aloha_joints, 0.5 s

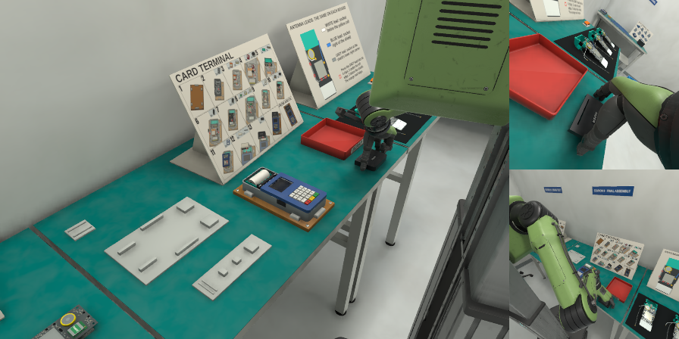R joints -48 40 118 -91 133, 119 -424 837, 0 0 -100, -30 -95 0, 96, tips 15 -10 124, 23 104 125, 6 105 125, -10 40 66. Torso joints 825. Base. Camera 99 566 1443, 29 -77 -57, -94 -35 0
[-0.831, 0.704, 2.062, -1.580, 2.328, 1.00, 0.015, -0.010, 0.124, 0.023, 0.104, 0.125, 0.006, 0.105, 0.125, -0.010, 0.040, 0.066, 0.825, 0.000, 0.000, 0.000]

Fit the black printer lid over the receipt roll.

[-0.830, 0.703, 2.060, -1.579, 2.326, 0.83, 0.015, -0.002, 0.125, 0.023, 0.092, 0.126, 0.006, 0.093, 0.125, -0.010, 0.040, 0.066, 0.825, 0.000, 0.000, 0.000]
